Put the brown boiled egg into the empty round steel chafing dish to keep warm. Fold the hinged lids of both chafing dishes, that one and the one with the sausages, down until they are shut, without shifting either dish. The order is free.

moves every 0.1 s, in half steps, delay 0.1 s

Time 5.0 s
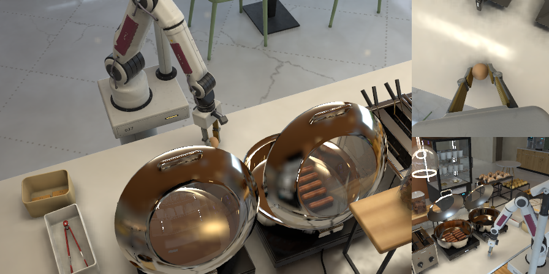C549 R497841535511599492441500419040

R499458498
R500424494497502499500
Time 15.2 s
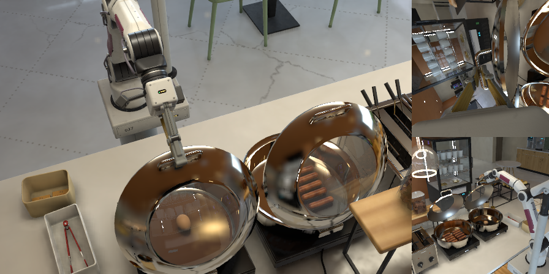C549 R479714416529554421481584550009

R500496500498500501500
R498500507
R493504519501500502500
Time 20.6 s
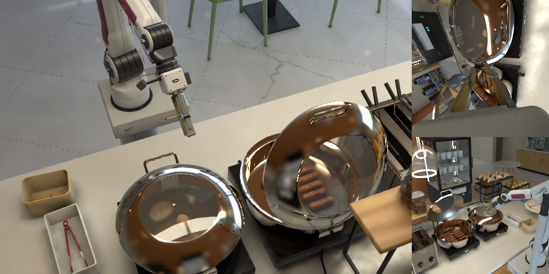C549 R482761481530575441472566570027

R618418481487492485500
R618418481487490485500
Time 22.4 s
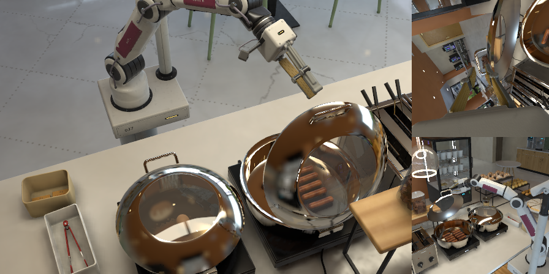C549 R560706464558545432483588544027

hold
R501500497
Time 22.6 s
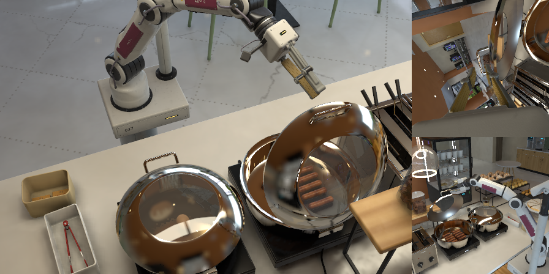C549 R561706463559544432484589543027

hold
hold
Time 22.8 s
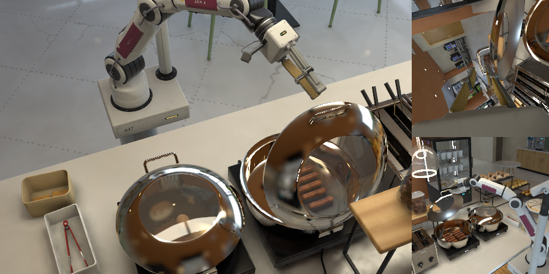C549 R561706463559544432484589543027

R510504491
R519512479
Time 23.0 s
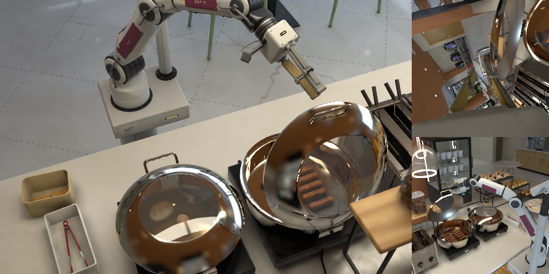C549 R561706462559544432484589543027

R529520467
R534524462
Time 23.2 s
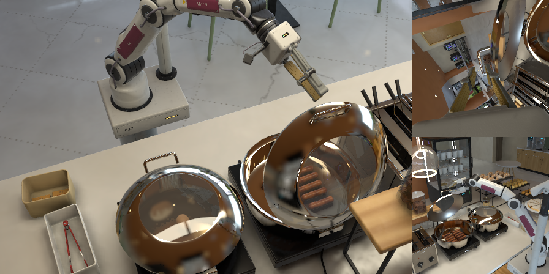C549 R563707461559544432484589543027

R538526461
R536524461
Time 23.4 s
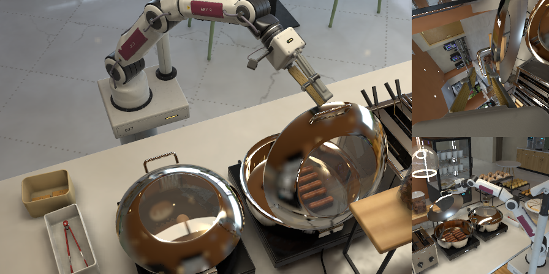C549 R566709458559544432484589543027

R531522465
R524518471
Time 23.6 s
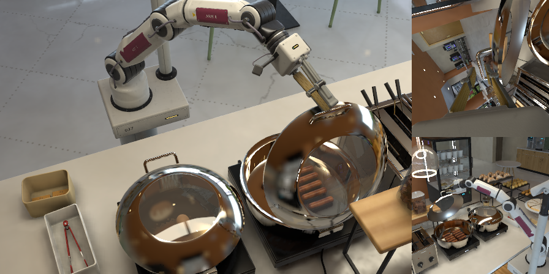C549 R569711455559544432484589543027

R518514477
R512508486
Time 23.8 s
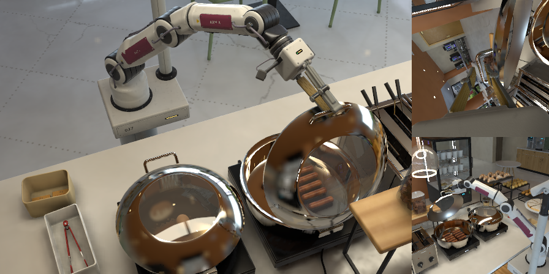C549 R570712452559544432484589543027

R508504491
hold
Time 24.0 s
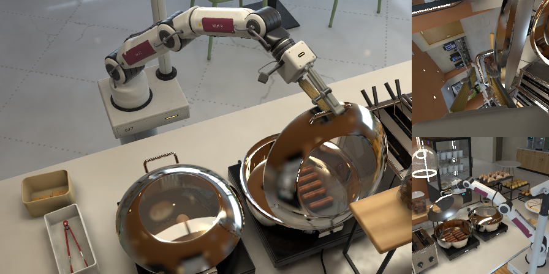C549 R571713451559544432484589543027

hold
hold
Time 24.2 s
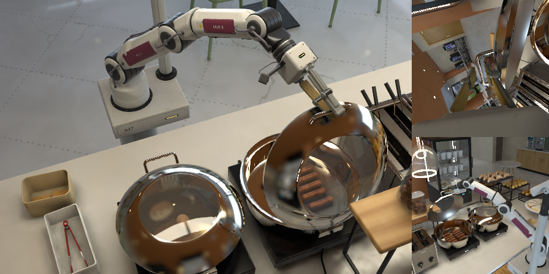C549 R572713451559544432484589543027

hold
hold
R500500500500500500473
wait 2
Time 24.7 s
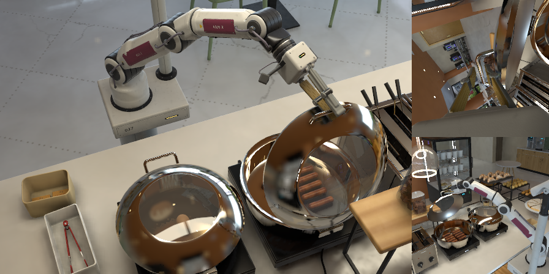C549 R572713451559544432484589543027

hold
hold
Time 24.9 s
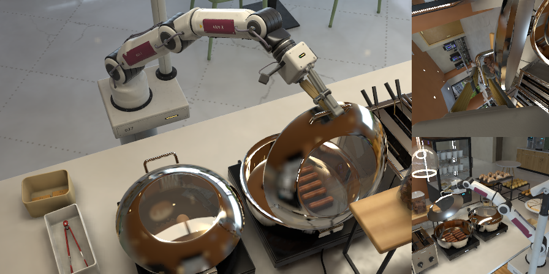C549 R572714451559544432484589544009

hold
R497496505
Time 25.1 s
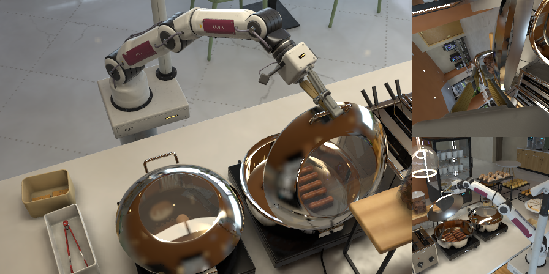C549 R572714451559544432484588544009

R493502519501498502500
R485510538505498503500
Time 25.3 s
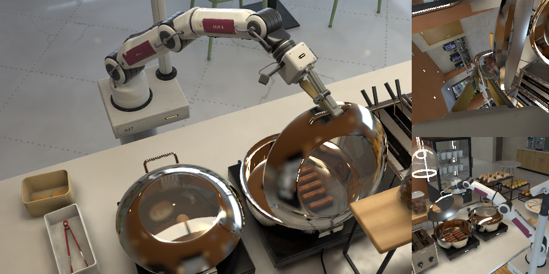C549 R572714451559544432484589544009

R476520562510498505500
R469532581513498506500
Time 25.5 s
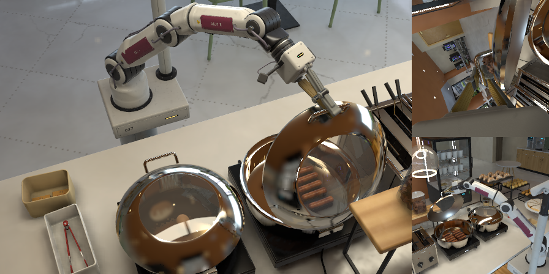C549 R571715454559545433484588545009

R464544596515498508500
R458556606518498509500
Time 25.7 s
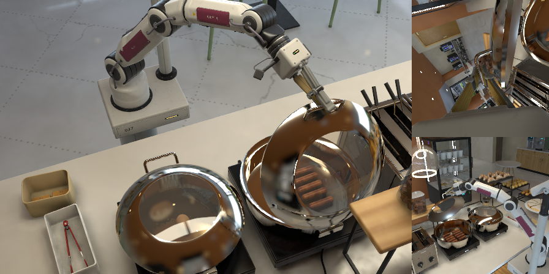C549 R568718462559548435483586548009

R456566611520498510500
R458576610522498510500
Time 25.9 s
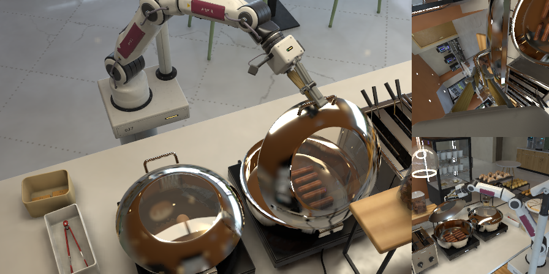C549 R565721468558551437482584551009

R458584606522498510500
R461592601522500510500
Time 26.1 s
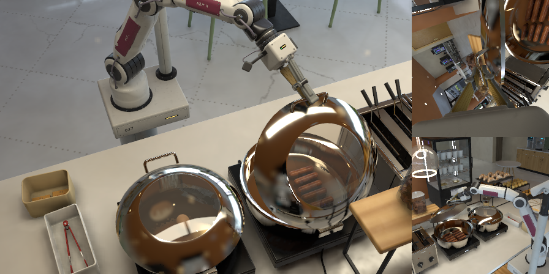C549 R562727477557556440480581556009

R462598596523500512500
R464602589521500512500
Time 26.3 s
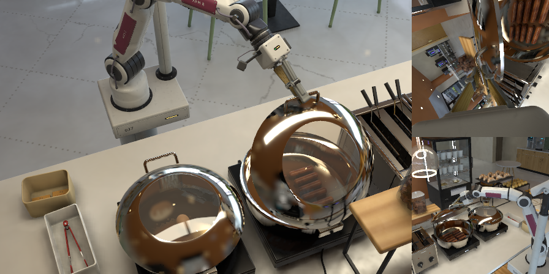C549 R558737487556561444478576561009

R466606584521500512500
R468610577521500512500
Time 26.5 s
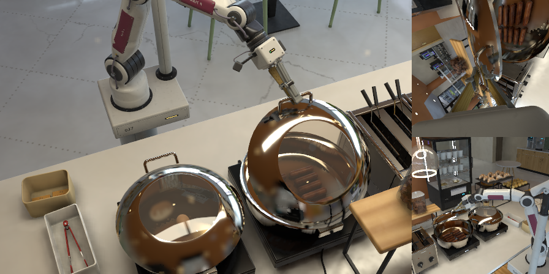C549 R555745494554565448476572565009

R470614571521500512500
R473618565521502512500
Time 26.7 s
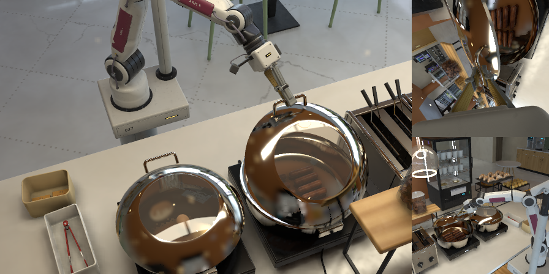C549 R554752499553569450475569568009

R477622558519502513500
R479622551517502513500
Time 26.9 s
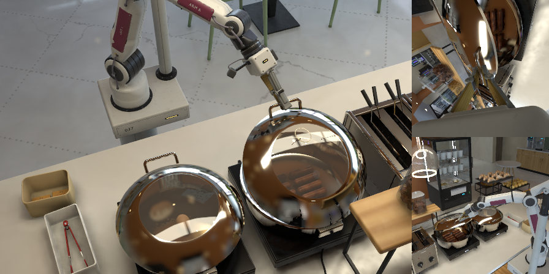C549 R552762504551572454474564572009

R482620542517502513500
R485608532514502512500
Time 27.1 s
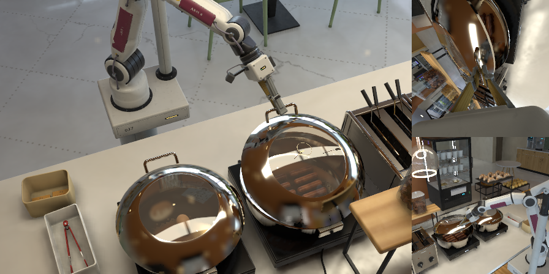C549 R550772508548576457472560575009

R489592525514502510500
R491574518511502509500
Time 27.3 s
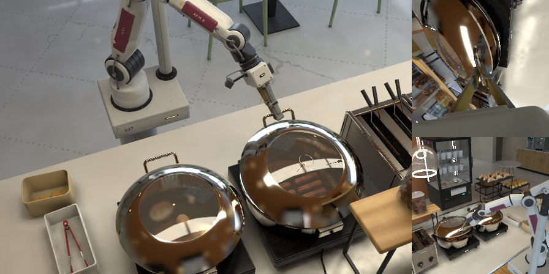C549 R549780511546579459471556577009

R493558511
R496544508506500506500
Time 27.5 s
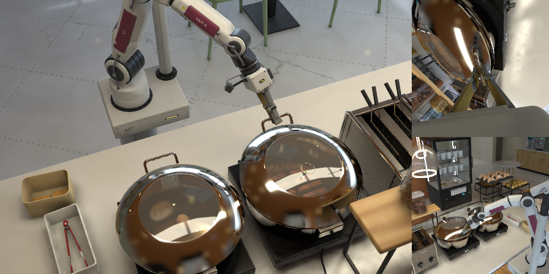C549 R548787512544581462470554579009

R496536506
R497528503504500505500
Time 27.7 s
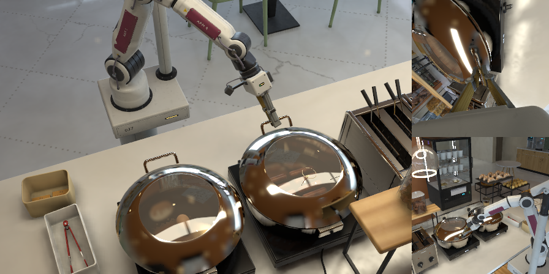C549 R548791513543582463470552580009

hold
hold
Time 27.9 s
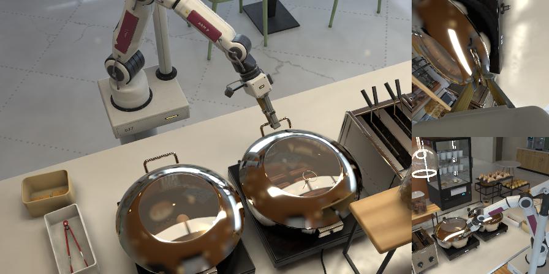C549 R548792513543583463469551580009

hold
R498508501
R498512501503500501500
R498514501
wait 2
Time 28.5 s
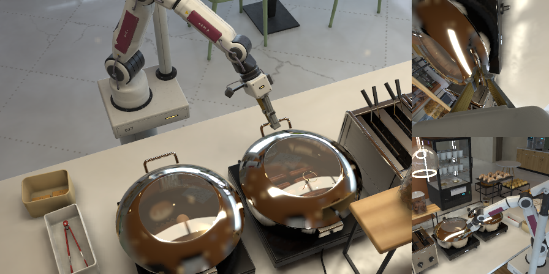C549 R548792513543583464469551580008

hold
R498514501501500504525
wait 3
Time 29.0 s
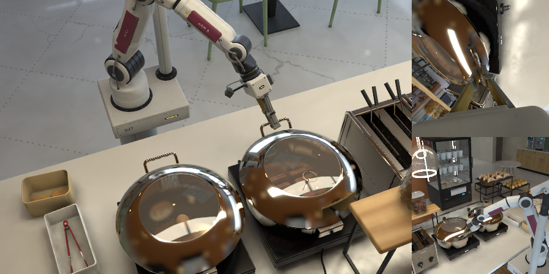C549 R548792513543583464469551580008

hold
hold
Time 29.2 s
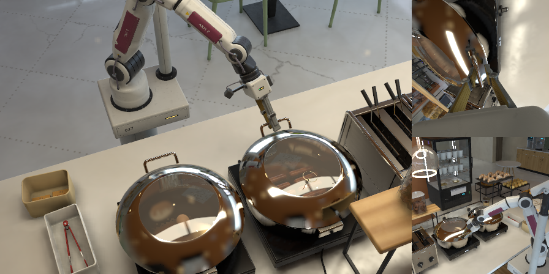C549 R548794514541584464469550581034

hold
hold
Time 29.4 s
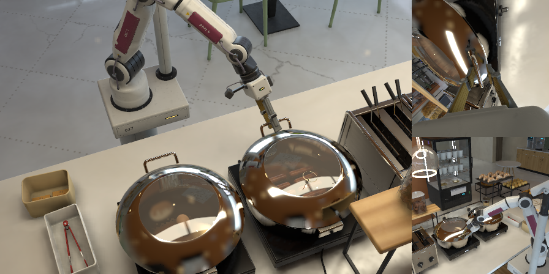C549 R548794514541584464469550581034

R493484504500500500540
R485468513500500500540
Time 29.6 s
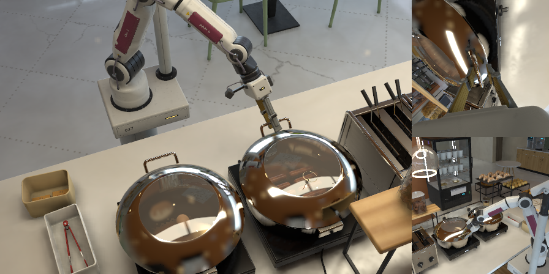C549 R548794514541584464469550581034

R472438524500500500540
R464418533500500500540
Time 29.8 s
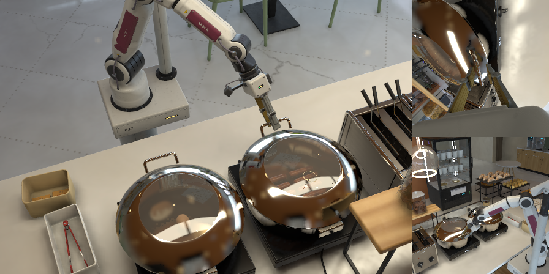C549 R546791515541584464469550581034

R460400534500500500540
R464398533502500499540
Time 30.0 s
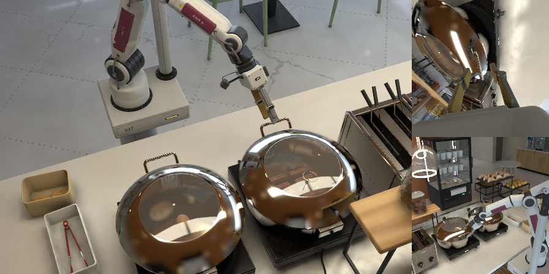C549 R543782518542583464469550581074

R472412524502500499540
R480432517500500500540
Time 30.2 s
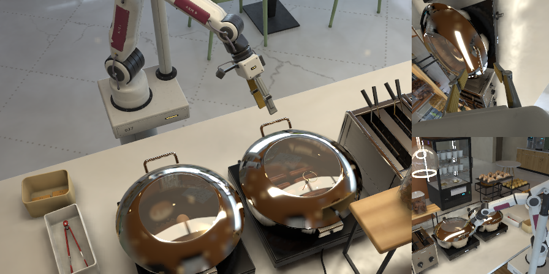C549 R540776520542583464469550581075

R489460510500500500539
R495480504
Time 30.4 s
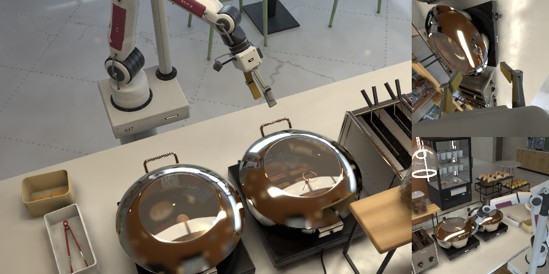C549 R539770521542583464469550581114

hold
hold
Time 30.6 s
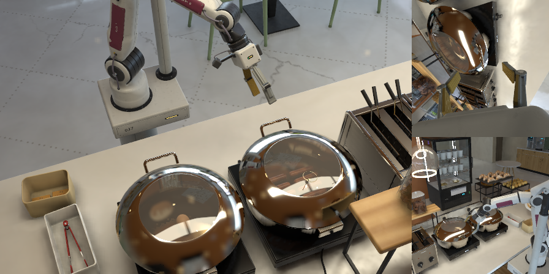C549 R538769522542583464469550581115

hold
hold
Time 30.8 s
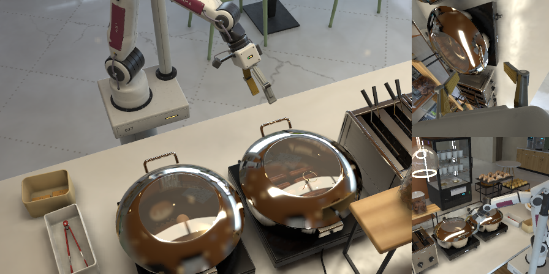C549 R538769522542583464469550581120

hold
hold
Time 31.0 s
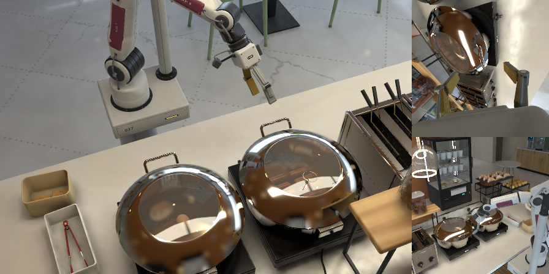C549 R538769522542583464469550581120

hold
hold
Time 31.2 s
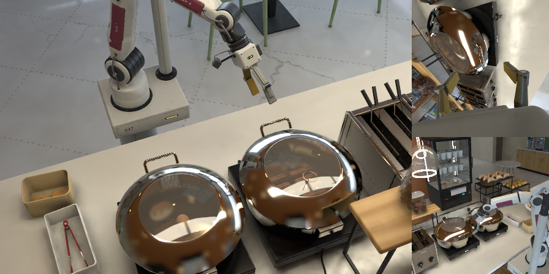C549 R538769522542583464469550581120

hold
hold
